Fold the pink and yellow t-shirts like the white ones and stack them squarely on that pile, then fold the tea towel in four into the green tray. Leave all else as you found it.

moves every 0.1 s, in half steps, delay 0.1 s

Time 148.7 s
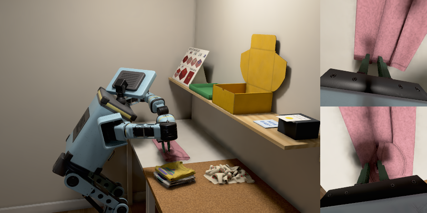C515 R513702727511599503596489525023e513639648 L513703791511599503404512475024e467634854

R484498494496500512500 L486500496496500510500
R488498496496500510500 L486498496498500510500
R492496498498500510505 L488496498498500510505
R498490500 L492490498
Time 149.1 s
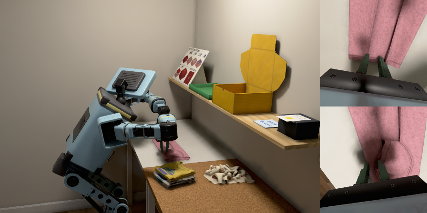C515 R510702726503600500597497525026e514639648 L510703790503600501403503475027e467635853

R506482502500500502504 L494482498500500502504e496486500
R512470504e498478504 L494468498e494480500
R518458504500500500505 L494458498500500500504e492474500
R524448506 L496450500
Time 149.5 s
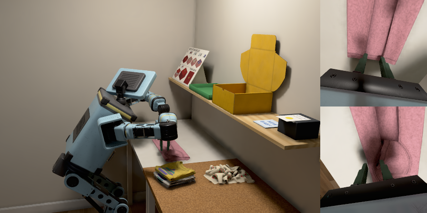C515 R511698726499600500597500525035e513637648 L508699790500600500403500475036e467633853

R528444508498500500504 L496446500500500500504
R532438510 L498438500
R532438510 L500438500
R522460506 L500462500
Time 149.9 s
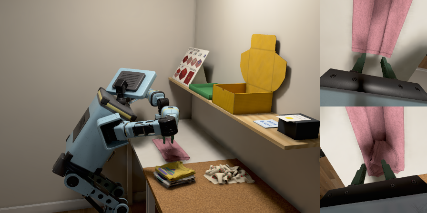C515 R517685727500600500597500525044e513632650 L508687790500600500403500475044e465627854

L500486498
hold
hold
hold
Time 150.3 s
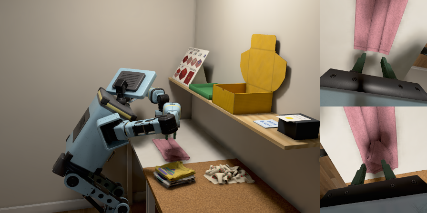C515 R520680728500600500597500525044e513630651 L508682789500600500403500475044e464625853

B500496500
B500489500
B500482500
B500476499
R500500498 B500471499
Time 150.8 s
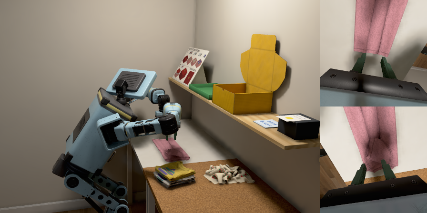C515 R521680724500600499597500525044e514630647 L509682786500600500403500475044e465625849

B499468499
B499467499
B500468499
B500471500
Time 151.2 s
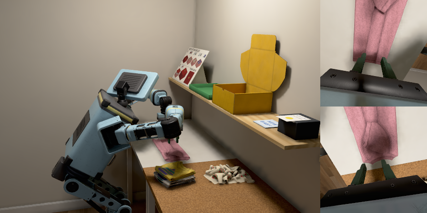C515 R524680710500600500597500525044e517630634 L512682772500600500403500475044e469625836

B500475500
B500481499
B500487499
hold
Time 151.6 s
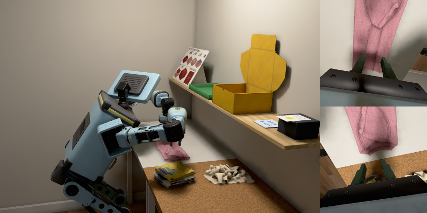C515 R527680699500600500597500525044e519630623 L515682761500600500403500475044e472625825

hold
hold
hold
hold
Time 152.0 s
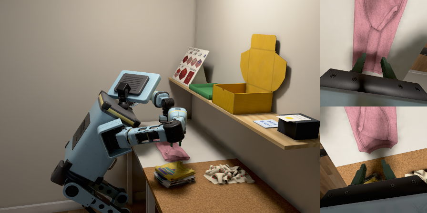C515 R527680698500600500597500525044e520630621 L515682760500600500403500476044e472625824

hold
hold
hold
R508500502500506500500 L498500496500492500500
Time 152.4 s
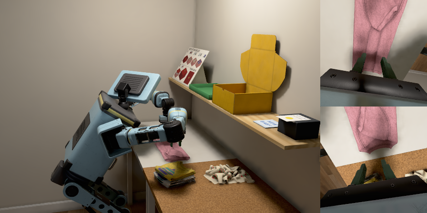C515 R527680698500600500597500525044e519630621 L515682760500600500403500476044e472625824

R514500504500514502500 L494500492500486498500
R518502506500518502500 L494500488500482498500
R520502506500520502500 L494500488500478498500
R522502508500522502500 L492500484502476496500
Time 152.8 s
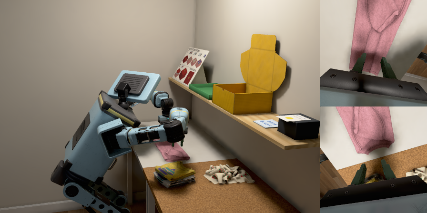C515 R530681699499600500599501514044e520630622 L514682758501600500406501465044e472624823

R524502508498524502500 L492500482502476496503
R524502508498526500500 L494502480500474496500
R524504508500528500500 L494502478500472496500
R524504510500530502500 L494502476500470496500e508486482
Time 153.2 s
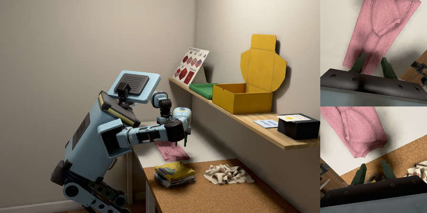C515 R535681700497600499600503496044e521630625 L512682754504600501415504447047e473622821

R524504510500530502503 L494502472500468496500e508482480
R524506508500530502500 L496502470500468496500e512482474
R522508508500532502500 L496504468500466496500
R520508510500534502500 L496504466500466496500
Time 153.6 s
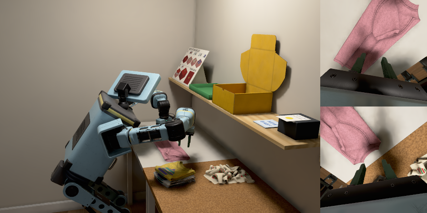C515 R541682702495600500596505472047e522630627 L511682747507600503430507428047e475619816

R520506510500534502500 L498504466500466496500
R518506508500534502500 L500504464502464496500
R514508506500532502500 L500504464502466496500
R508506504500518502500 L500502478500480498500e514508482
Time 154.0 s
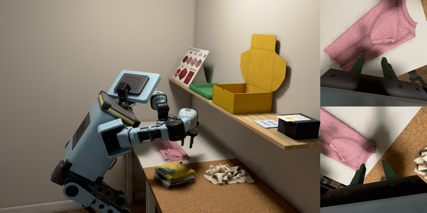C515 R545684704493600502586507449047e523631630 L510683740509599506452509413047e479616809

R504502502500506500500e498492504 L500500492e514534504
R500500502 Le514546512
Le514550512
R500500500500502500500 L500500498500498498500e514546506
